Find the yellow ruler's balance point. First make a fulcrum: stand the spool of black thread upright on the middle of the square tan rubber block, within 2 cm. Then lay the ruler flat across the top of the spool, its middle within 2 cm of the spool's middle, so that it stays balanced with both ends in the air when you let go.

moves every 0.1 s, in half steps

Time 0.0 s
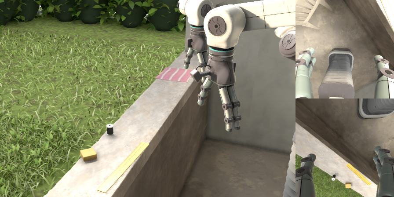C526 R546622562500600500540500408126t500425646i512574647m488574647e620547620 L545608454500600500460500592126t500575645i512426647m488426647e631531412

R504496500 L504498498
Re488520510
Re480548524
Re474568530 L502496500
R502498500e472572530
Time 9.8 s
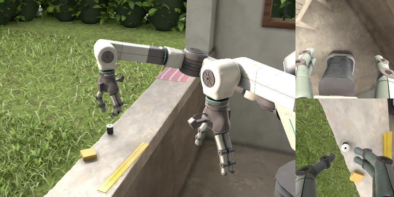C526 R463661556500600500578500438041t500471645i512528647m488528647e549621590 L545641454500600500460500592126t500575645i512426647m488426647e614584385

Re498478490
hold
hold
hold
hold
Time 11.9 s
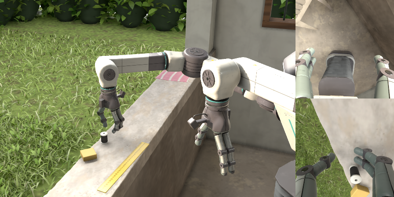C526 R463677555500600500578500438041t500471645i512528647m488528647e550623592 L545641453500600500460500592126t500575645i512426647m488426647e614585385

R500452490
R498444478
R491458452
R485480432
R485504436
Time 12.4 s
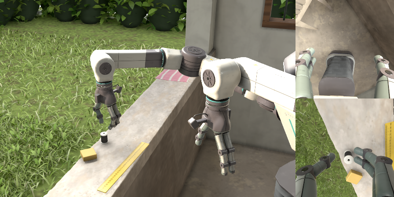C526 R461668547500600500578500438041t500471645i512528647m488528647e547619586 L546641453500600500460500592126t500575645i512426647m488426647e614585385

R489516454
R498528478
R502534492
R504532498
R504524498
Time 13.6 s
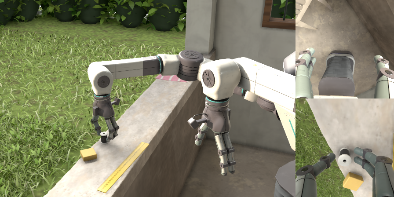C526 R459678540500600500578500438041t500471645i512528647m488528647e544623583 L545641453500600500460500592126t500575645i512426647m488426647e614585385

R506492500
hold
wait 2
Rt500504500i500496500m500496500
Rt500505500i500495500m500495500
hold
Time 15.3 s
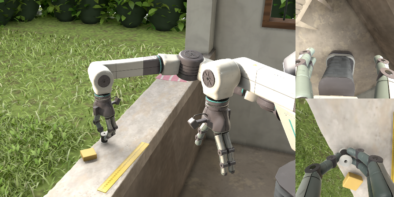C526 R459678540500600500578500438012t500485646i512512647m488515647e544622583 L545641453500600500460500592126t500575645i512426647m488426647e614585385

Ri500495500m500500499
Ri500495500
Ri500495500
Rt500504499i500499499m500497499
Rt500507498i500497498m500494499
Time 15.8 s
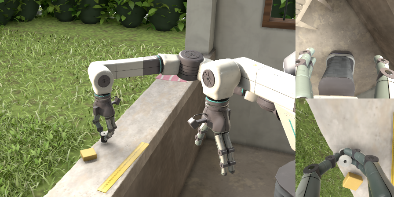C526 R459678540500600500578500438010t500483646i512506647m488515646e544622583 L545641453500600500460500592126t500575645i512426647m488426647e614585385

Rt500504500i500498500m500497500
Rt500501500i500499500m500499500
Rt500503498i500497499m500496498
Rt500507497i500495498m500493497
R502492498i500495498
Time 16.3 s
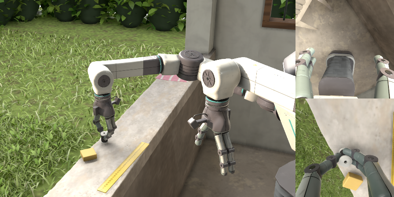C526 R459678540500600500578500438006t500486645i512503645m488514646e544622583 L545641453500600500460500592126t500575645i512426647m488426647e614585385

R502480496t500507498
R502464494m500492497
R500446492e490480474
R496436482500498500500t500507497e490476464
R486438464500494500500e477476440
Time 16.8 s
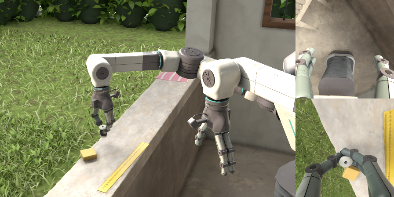C526 R458668538500600500578500438004t500487645i512501645m488514646e544618580 L545641454500600500460500592126t500575645i512426647m488426647e614585385

R475456444500490500500
R465478428500486500500
R463496422500486500500
R471508434500490502500
R479510450500494502500
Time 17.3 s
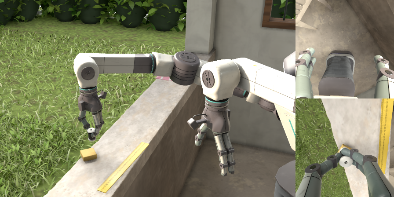C526 R449664521501600500584499446004t500487644i512501645m488514646e536617558 L545642453500600500460500592126t500575645i512426647m488426647e614585385

R488510468500496502500
R496508480
hold
R504498498
hold
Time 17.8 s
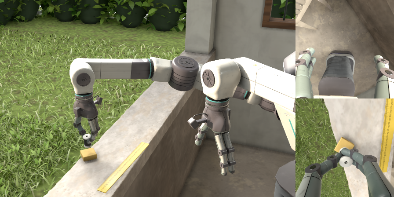C526 R447666517500600500585500448004t500487644i512501645m488514646e535619552 L545641453500600500460500592126t500575645i512426647m488426647e614585385

Rt500506498i500499500m500490497
R506500500498500500500
R504508502494500500500
R504516504490500500500
R504520506488500500500
R506518506488500500500
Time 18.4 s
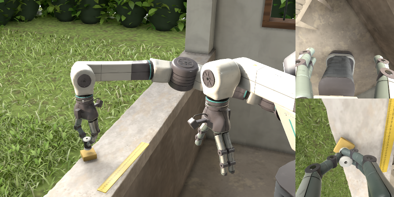C526 R447669517500600495585497448004t500487645i512501645m488514647e535621556 L545641453500600500460500592126t500575645i512426647m488426647e614585385

R506514504488500502500
R506510502490500502500
hold
hold
hold
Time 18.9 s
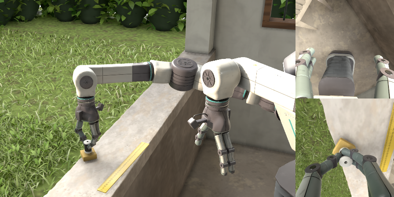C526 R447673518499599487585494448004t500487645i512501645m488514647e536623560 L545641453500600500460500592126t500575645i512426647m488426647e614585385

R504496500t500504499i500501501m500492497
Rt500494502i500513505m500506502
Rt500468507i500535507m500525505
Rt500450504i500557505m500543505
Rt500451501i500555500m500548501
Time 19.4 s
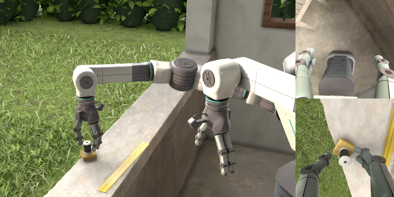C526 R447673518499599487585494448053t500461652i512529653m488533652e536623560 L545641453500600500460500592126t500575645i512426647m488426647e614585385

Rt500464494m500539495
Ri500523494m500524494
Rt500491496i500513495
hold
R504490500502500500500t500503499i500500498m500497499
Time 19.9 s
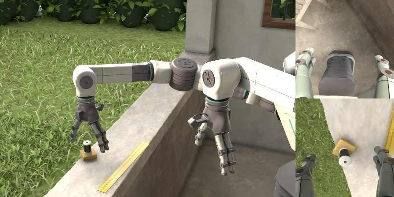C526 R447673518499599487585494448126t500426646i512573647m488573647e536623560 L545641454500600500460500592126t500575645i512426647m488426647e614585385

R504476498506500500500t500509500i500492500m500490500
R510456496512500500500t500512500i500488500m500489500
R522436490518500500500t500512500i500489500m500489500
R540432484518498500500i500490499m500490499
R568456473510494500500t500506500i500489500m500489500
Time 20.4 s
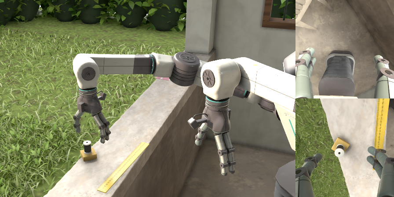C526 R452661515500600499586500449099t500441646i512557647m488557647e536616557 L545641453500600500460500592126t500575645i512426647m488426647e614585385

R592482467502494500500t500505500i500489500m500489500
R604500463500492500500t500505500i500488500m500488499
R604510461498492498500t500507499i500489495m500489495
R592522463500494498500t500508499i500489491m500488490
R576532469500496498500t500508499i500488485m500487485e506508522
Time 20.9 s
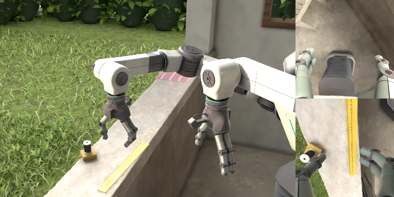C526 R476664506499600499589501454072t500450645i512539641m488538640e542615574 L545641453500600500460500592126t500575645i512426647m488426647e614585385

R552530477t500509496i500490487m500492490
R532522488500498498500t500509493i500496493m500496493
R516510494t500509490i500498497m500498497
Rt500511487
Rt500508496i500498499
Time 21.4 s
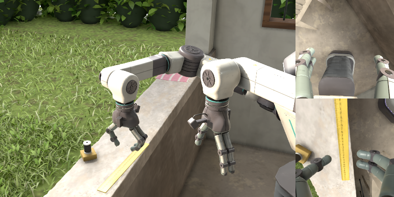C526 R482668504500600499589500455049t500466633i512531631m488531631e543616577 L545641454500600500460500592126t500575645i512426647m488426647e614585385

Rt500499501i500499500
Rt500499499
R502500500t500500498
R502512500t500503498i500498499m500498499
R502528500t500501498i500501500m500500501
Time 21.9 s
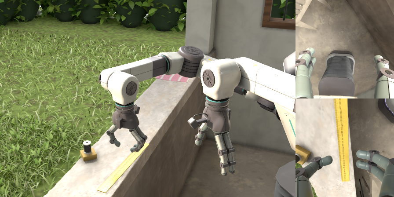C526 R482670504500600499590500455046t500467632i512530630m488530630e543616577 L545641453500600500460500592126t500575645i512426647m488426647e614585385

R502546500500500498500t500501499i500499500m500499500
R502556500t500501497i500501500m500501500
R502550500m500501500
R504536498m500501500
R504526498498500500500
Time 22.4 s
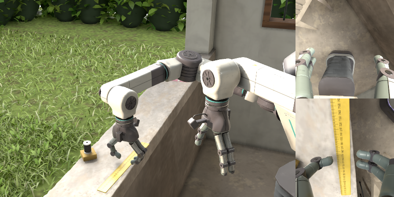C526 R482683504501600499590499455046t500468629i512531630m488531630e542621577 L545641453500600500460500592126t500575645i512426647m488426647e614585385

R502520500
R502518500
R502514500
R502508500
hold
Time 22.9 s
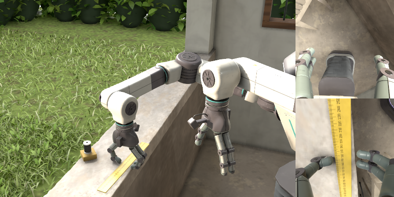C526 R482687504502600499590498455046t500468629i512531630m488531630e541623578 L545641453500600500460500592126t500575645i512426647m488426647e614585385

hold
Rt500502500
Rt500506500i500495500m500495500
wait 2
Rt500503500i500495500m500495500
Ri500495500m500495500
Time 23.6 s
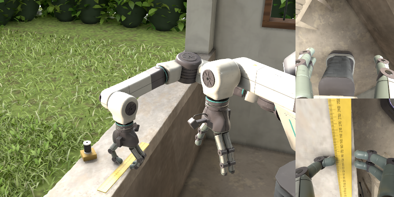C526 R482687504501600499590498455035t500474629i512526630m488526630e541623577 L545641453500600500460500592126t500575645i512426647m488426647e614585385

Rm500495500
Rt500502500i500495500m500495500
Rt500503500i500495500m500495500
Rt500501500m500495500
Rt500500499i500500499m500499500
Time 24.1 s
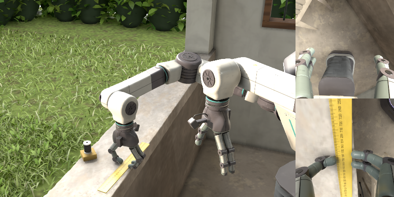C526 R482687504501600499590498456028t500475630i512520631m488520631e542623577 L545641453500600500460500592126t500575645i512426647m488426647e614585385

Rt500502499i500499499m500499499
hold
Rt500504499i500497500m500497499
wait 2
Ri500497499
hold
R504492500t500506498i500496498m500496498
R504486500
R502478498i500495498m500495498
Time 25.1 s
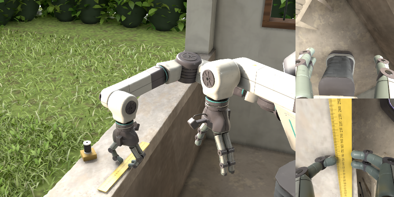C526 R482686504502600499590498455028t500476630i512520630m488520631e542623578 L545641453500600500460500592126t500575645i512426647m488426647e614585385

R502474498
R502466498e496486486
R502456500t500507497
R502436500
R502420500
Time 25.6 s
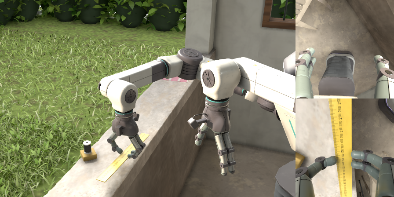C526 R482675504501600498590498455028t500476630i512520630m488520631e542619577 L545641453500600500460500592126t500575645i512426647m488426647e614585385

R490412500
R470410504502500500500
R446434511
R424464513502500502500
R418490515
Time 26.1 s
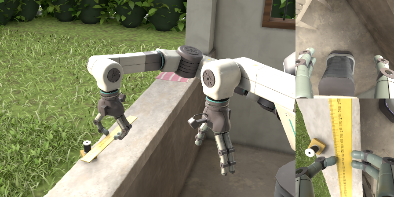C526 R468659506501600499590498455028t500476630i512520630m488520631e540614568 L545641453500600500460500592126t500575645i512426647m488426647e614585385

R428502513
R446506511
R466506506502500504500
R484504504
R496500500
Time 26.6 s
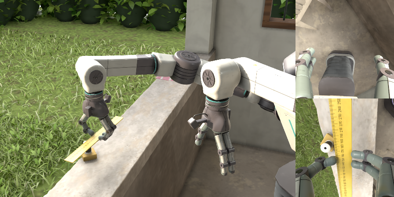C526 R457661508500600500590500455028t500476630i512520630m488520631e537615558 L545641453500600500460500592126t500575645i512426647m488426647e614585385

hold
hold
R502498502
R494500508
R484502516
R472506526
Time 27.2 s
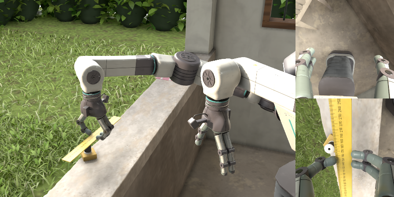C526 R454662511500600500589500455028t500476630i512520630m488520631e537616557 L545641453500600500460500592126t500575645i512426647m488426647e614585385

R464510532
R468518530
R480522522
R492526512500500502500
R500520504
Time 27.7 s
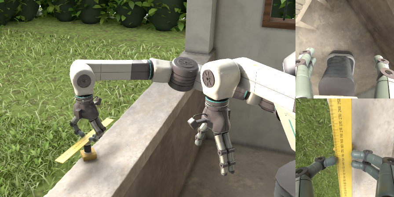C526 R447668516500600500590500455028t500476630i512520630m488520631e535620552 L545641453500600500460500592126t500575645i512426647m488426647e614585385

R504518500
R504512500
hold
R506498500
hold
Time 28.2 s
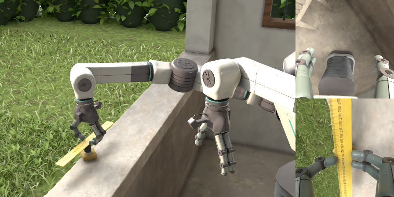C526 R447671517500600500590500455028t500476630i512520630m488520631e535621554 L545641453500600500460500592126t500575645i512426647m488426647e614585385

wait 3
Rt500503498i500497499m500498499
Rt500501500i500499500m500499500
Rt500499500i500501500m500501500
Rt500498500i500502500m500502500
Rt500497500i500503500m500503500
Rt500494500i500508500m500508500
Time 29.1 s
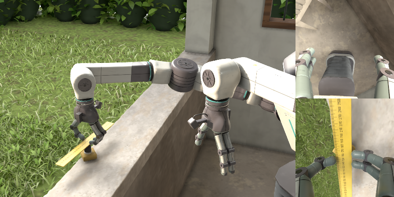C526 R447671517500600500589500455031t500474630i512521631m488521631e535621554 L545641453500600500460500592126t500575645i512426647m488426647e614585385

Rt500490503i500512503m500513503
Ri500512504m500513504
Ri500509504m500509504
hold
R504488500
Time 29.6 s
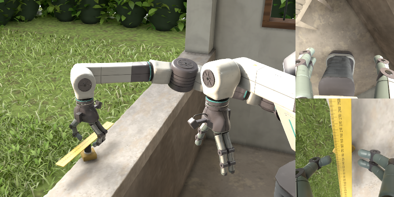C526 R447671517500600500589500455054t500464633i512535635m488535635e535621554 L545641453500600500460500592126t500575645i512426647m488426647e614585385

R504474500
R506454498
R508436500t500500501
R516424502
R530414504t500499501
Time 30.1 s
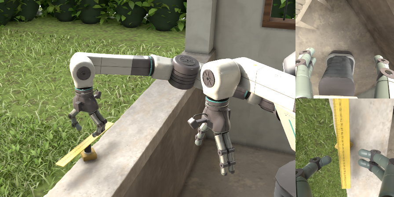C526 R447661517500600500589500455055t500464633i512535635m488536635e536616551 L545641453500600500460500592126t500575645i512426647m488426647e614585385

R540418506
R542426506
R538442504e510472510
R530456502
R520472502
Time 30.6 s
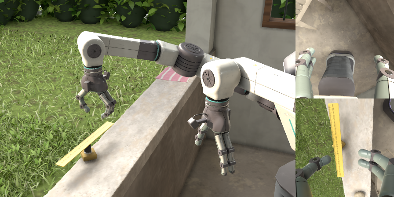C526 R456642518499600500589501455055t500463634i512535635m488536635e540607558 L545641453500600500460500592126t500575645i512426647m488426647e614584385

hold
R504496500
hold
hold
hold
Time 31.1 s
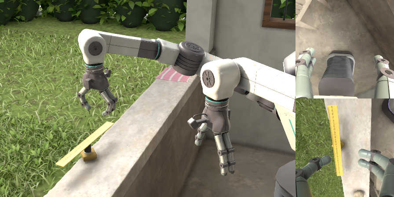C526 R457641518500600500589500455055t500463634i512535635m488536635e540607559 L545641453500600500460500592126t500575645i512426647m488426647e614585385

hold
hold
hold
hold
R504496500
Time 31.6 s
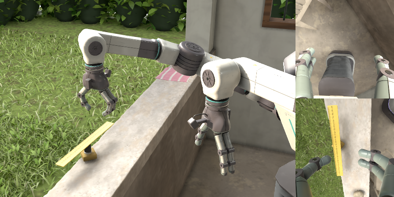C526 R457641518500600500589500455055t500463634i512535635m488536635e540607559 L545641453500600500460500592126t500575645i512426647m488426647e614585385

hold
hold
hold
hold
hold
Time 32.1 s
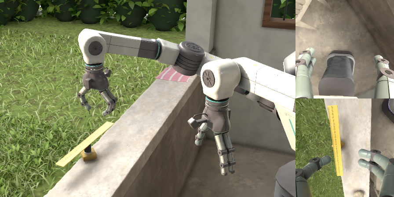C526 R457641518500600500589500455055t500463634i512535635m488536635e540607559 L545641453500600500460500592126t500575645i512426647m488426647e614585385

done
